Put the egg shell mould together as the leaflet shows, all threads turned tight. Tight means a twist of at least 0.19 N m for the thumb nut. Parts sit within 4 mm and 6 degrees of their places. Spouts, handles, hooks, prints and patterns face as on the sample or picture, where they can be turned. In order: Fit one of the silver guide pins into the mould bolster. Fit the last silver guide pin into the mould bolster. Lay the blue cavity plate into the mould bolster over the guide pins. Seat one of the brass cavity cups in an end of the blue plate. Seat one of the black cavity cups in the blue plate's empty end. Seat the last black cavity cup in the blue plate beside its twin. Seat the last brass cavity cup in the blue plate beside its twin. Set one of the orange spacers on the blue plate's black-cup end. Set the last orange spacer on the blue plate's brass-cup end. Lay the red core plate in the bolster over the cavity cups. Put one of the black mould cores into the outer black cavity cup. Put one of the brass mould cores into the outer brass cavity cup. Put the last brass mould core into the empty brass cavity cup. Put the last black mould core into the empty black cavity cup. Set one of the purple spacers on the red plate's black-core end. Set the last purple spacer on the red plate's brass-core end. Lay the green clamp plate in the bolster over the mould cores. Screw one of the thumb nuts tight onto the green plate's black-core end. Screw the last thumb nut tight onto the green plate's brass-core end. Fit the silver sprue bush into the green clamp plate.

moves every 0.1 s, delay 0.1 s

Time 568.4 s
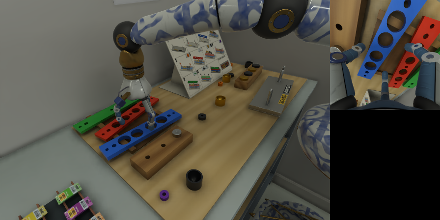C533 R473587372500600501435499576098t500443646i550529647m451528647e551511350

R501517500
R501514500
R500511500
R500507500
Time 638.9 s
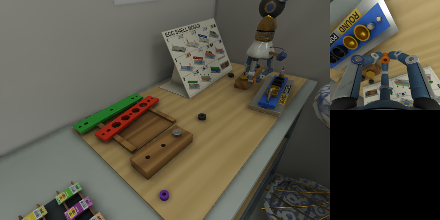C533 R584575413499600501401499517017t500485646i514509646m485508646e636454383

R516488470499497499500
R511491478499498499500
R507494486
R504497493
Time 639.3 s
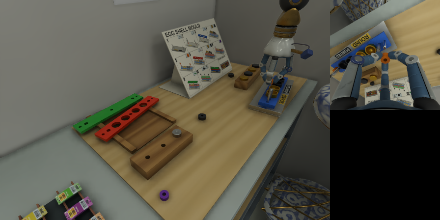C533 R589570402499600501401499513017t500485646i514509646m485508646e643451379

R501499498500500500500
hold
hold
hold
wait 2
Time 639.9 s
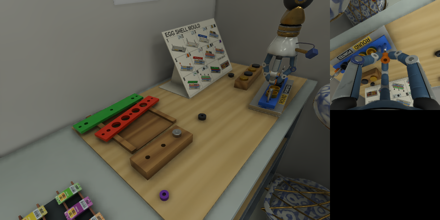C533 R590570400499600501401499513017t500485646i514509646m485508646e644450378

hold
R501503498
R502507497501499501500
R501511498i491494495
R501512499
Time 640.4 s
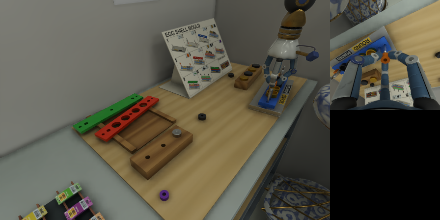C533 R591572399499600501401499512017t500485646i514509646m485508646e644451378

R500510500
R500507500
R501504500
hold
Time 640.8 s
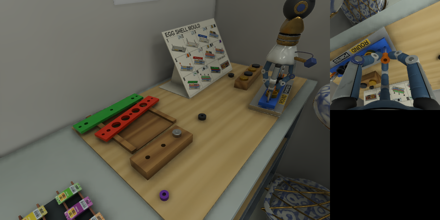C533 R591576400499600501401499512017t500485646i514508646m485508646e640452379

hold
R500503500
R500507500
R500514500
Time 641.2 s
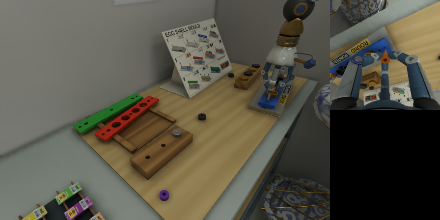C533 R591577400499600501401498512017t500485646i514508646m485508646e640452379

R500519500
R500520500
R500519500e482508501
R500514500
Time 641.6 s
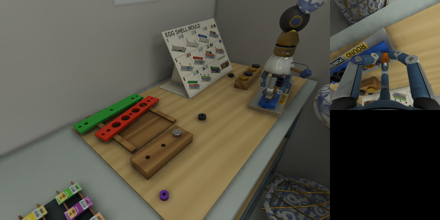C533 R591586400499600501401499512017t500485646i514508646m485508646e633455381

R500508499
hold
hold
hold
R500500500t500504498i496497498m505497497
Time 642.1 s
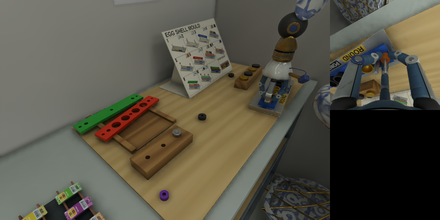C533 R591589400499600501401498512017t500484646i514509646m485508646e629456381

Rt500499500i500499500m501500500
Ri501500500m499500500
Rt500499500i501501500m499501500
Rt500498500i502501500m498501500
Rt500497500i502502500m498501500
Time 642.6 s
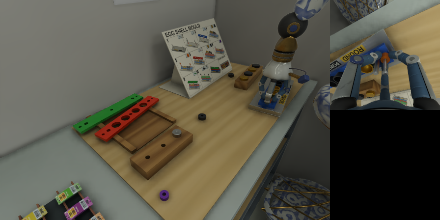C533 R591589400499600501401498512021t500483646i516509646m483509647e629457381

Ri502501500
Rt500498500m499501500
Rt500498500
Ri501500500
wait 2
R500495500t500494500i505503500m495503500
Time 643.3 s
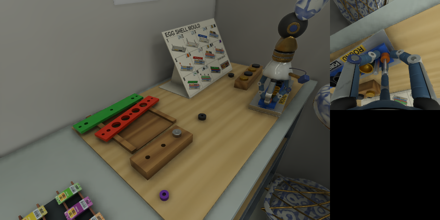C533 R591589400499600501401498512027t500478646i519510646m481511647e629457381

R500488500t500489500i510506500m490506500
R501480500t500484500i514508500m486508500
R500473501t500483500i516509500m484509500
R497471504t500483500i516510500m484509500
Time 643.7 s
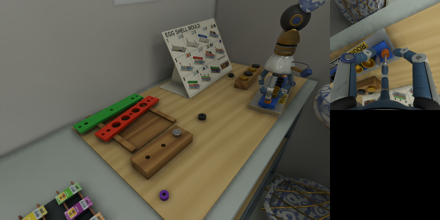C533 R591580400498600501401498512058t500462647i532518646m468518647e637453379

R493474510t500485500i514508500m486508500
R485485523
R476497536
R472505542
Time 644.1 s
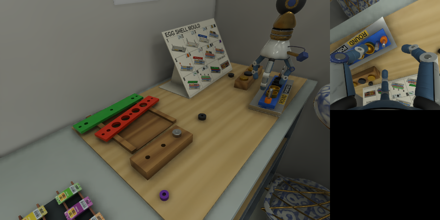C533 R584573409499600501401499512088t500448647i545526646m455526647e636454382

R471508544
R472509543500500500500
R472508542
R476507537
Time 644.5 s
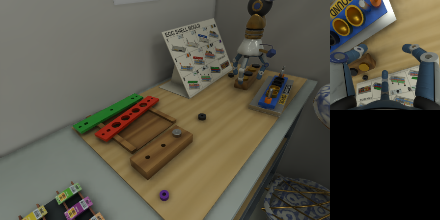C533 R572577429500600500401500512089t500447647i545526646m455526647e623462392

R480506530
R486504520
R492502512
R497501505
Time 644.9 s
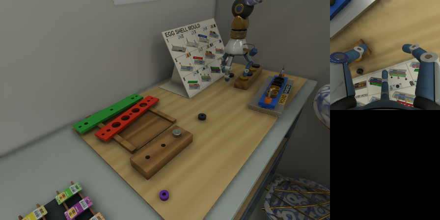C533 R566578439500600501401500512089t500447647i545526646m455526647e618468398

R499501501500500500500
hold
hold
hold
B500503500
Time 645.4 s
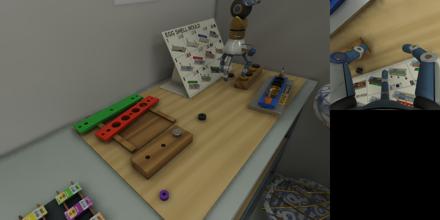C533 R566579439500600501401500512089t500447647i545526646m455526647e617468398

B500507500
B500513500
B500518500
B500522500
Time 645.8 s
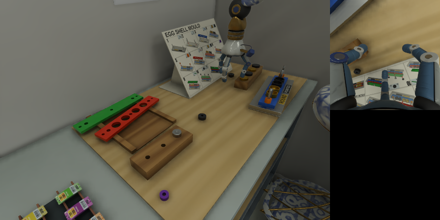C533 R562579435500600501401500512089t500447647i545526646m455526647e614468394

B500527500
B500531500
B500535500
B500539500
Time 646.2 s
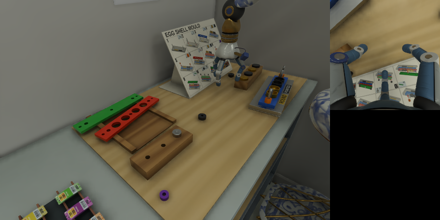C533 R554579427500600501401500512089t500447647i545526646m455526647e607468387

B500542500
B500545500
B500548500
B500550500
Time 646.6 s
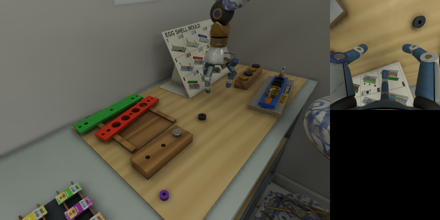C533 R539579411500600501401500512089t500447647i545526646m455526647e590468370

B500551500
B500552500
B500552500
B500553500
